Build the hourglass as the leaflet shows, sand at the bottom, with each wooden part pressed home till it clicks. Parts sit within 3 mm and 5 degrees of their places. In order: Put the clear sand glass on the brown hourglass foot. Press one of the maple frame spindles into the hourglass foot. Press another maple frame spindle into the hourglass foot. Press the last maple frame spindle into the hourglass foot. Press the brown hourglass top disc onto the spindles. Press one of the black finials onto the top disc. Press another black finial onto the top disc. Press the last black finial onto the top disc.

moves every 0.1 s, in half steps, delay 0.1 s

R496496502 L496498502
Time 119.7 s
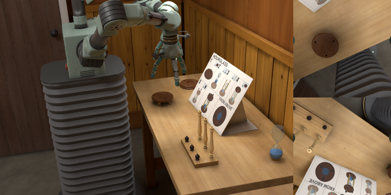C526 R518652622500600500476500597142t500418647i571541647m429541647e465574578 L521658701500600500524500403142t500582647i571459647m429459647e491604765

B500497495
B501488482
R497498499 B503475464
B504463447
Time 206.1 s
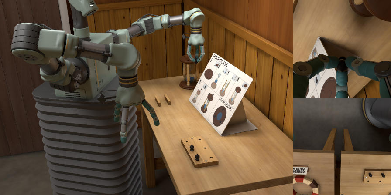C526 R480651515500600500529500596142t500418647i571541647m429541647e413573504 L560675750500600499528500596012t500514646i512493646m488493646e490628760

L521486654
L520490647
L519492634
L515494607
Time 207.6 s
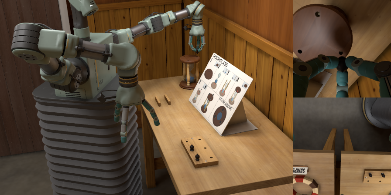C526 R480651515500600500529500596142t500418647i571541647m429541647e413573504 L565674783500600500528500596012t500514646i512493646m488494646e501625752

L497496495
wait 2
L496496497
L496500497501500502500i478512485m522514484
L496504497503500501500
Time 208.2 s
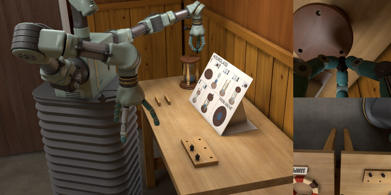C526 R480651515500600500529500596142t500418647i571541647m429541647e413573504 L565674782500600500528500596012t500514646i512493646m488493646e501625753

L495508496504500503500
L495512496505500502500
L495512496505500502500
L496512497505500502500
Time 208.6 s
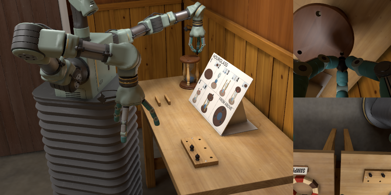C526 R480651515500600500529500596142t500418647i571541647m429541647e413573504 L565676782499600502528498596012t500514646i512493646m488493646e501626753

L496510497
L496510497
L496508497
L497508499
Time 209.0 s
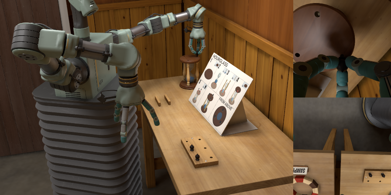C526 R480651515500600500529500596142t500418647i571541647m429541647e413573504 L565678782498600504528497596012t500514646i512493646m488493646e500627753

L496508500
L496506500
L496504497
hold
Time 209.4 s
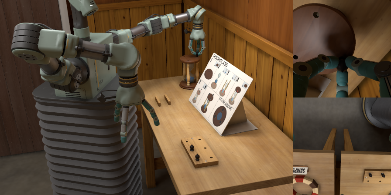C526 R480651515500600500529500596142t500418647i571541647m429541647e413573504 L564680782498600504528497596012t500514646i512493646m488493646e500628753

hold
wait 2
L496498497
L497502499
L497506499
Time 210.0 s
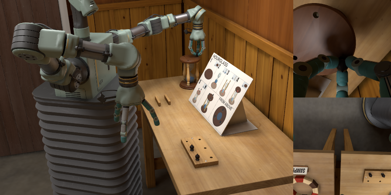C526 R480651515500600500529500596142t500418647i571541647m429541647e413573504 L564680782498600504528497596012t500514646i512493646m488493646e500628754

L497508499
L496510497
L497512499
L497516499
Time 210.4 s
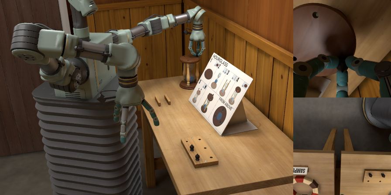C526 R480652515500600500529500596142t500418647i571541647m429541647e413573504 L564681782499600504528496596011t500515646i512494646m489494646e500628754

L497518499t500481489i478510486m521513485
L498498501500500500500
L497498499t500482490i478512485m522512485
hold
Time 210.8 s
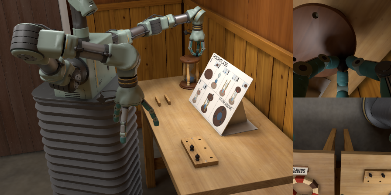C526 R480652515500600500529500596142t500418647i571541647m429541647e413573504 L564681782499600504528496596011t500515646i512494645m489494645e500628754

hold
hold
hold
L497498499501500502500t500484492i480510488m519511488
L497496499t500493497i491505496m508505496
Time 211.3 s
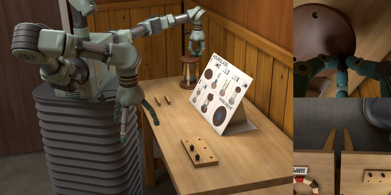C526 R480651515500600500529500596142t500418647i571541647m429541647e413573504 L564681782499600504528497596012t500515646i512494646m489494645e500628754

Lt500501500i501500500m499500500
L497494499t500502500i501499500m499499500
L497484499t500503500i502499500m498499500
L496470497t500503499i503498499m497498499
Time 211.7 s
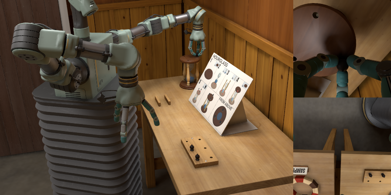C526 R480651515500600500529500596142t500418647i571541647m429541647e413573504 L564681782498600504528496596017t500518646i514493646m487493646e500628753

L496452493t500504500i504497500m495497500
L494440485i504497500
L492438462
L488444432
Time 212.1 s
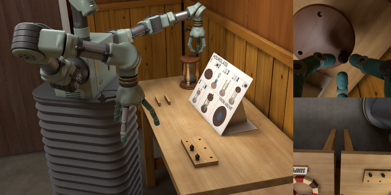C526 R480651515500600500529500596142t500418647i571541647m429541647e413573504 L564673780498600504528496596026t500521646i518490646m482490646e500625754

L482460399
L478474370498500501500
L474488354
L474498345497500499500
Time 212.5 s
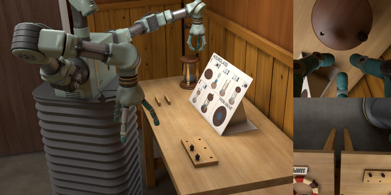C526 R480651515500600500529500596142t500418647i571541647m429541647e413573504 L562669764498600504528496596027t500521646i519489646m482490646e494625757

L475506342
L477512341
L478516343
L478520343
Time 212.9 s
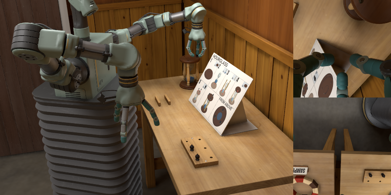C526 R480651515500600500529500596142t500418647i571541647m429541647e413573504 L559670740499600504528496596027t500521646i519489646m482490646e494627758

L478522343
L479524345496502500500
L479524345
L479526346
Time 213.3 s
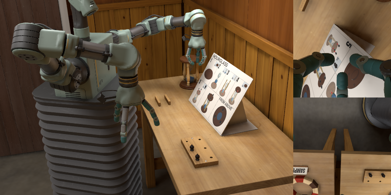C526 R480651515500600500529500596142t500418647i571541647m429541647e413573504 L556674716499600503528497596027t500521646i519489646m482490646e500629754

L479528346
L479530346
L479530346
L479532346
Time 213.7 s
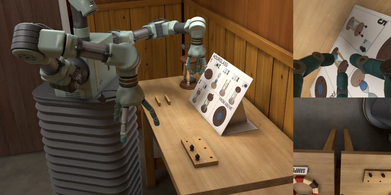C526 R480651515500600500529500596142t500418647i571541647m429541647e413573504 L553679693499600503528498596027t500521646i519489646m482490646e510633745

L479532346e577528409
L478534347497500499500
L477536350
L477538350
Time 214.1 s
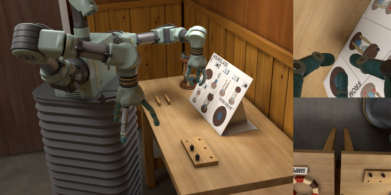C526 R480652515500600500529500596142t500418647i571541647m429541647e413573504 L551684670499600502528498596027t500521646i519489646m482490646e521638731

L477540350
L477542350
L475544351
L473544352497500499500
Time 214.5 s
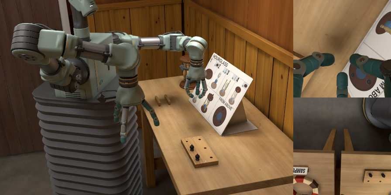C526 R480652515500600500529500596142t500418647i571541647m429541647e413573504 L547691647499600502528498596027t500521646i519489646m482490646e530644713

L474546354
L472548355e524532366
L471550355e516530366
L471552355e509524365
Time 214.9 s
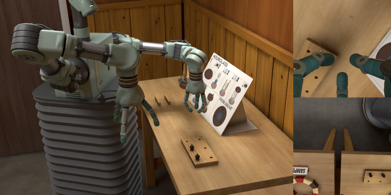C526 R480652514500600500529500596142t500418647i571541647m429541647e413573504 L544698624499600501528499596027t500521646i519489646m482490646e534649693

L470554358e502522364
L467556362e492526367
L466556369497500499500e487522374
L468554381e483518383
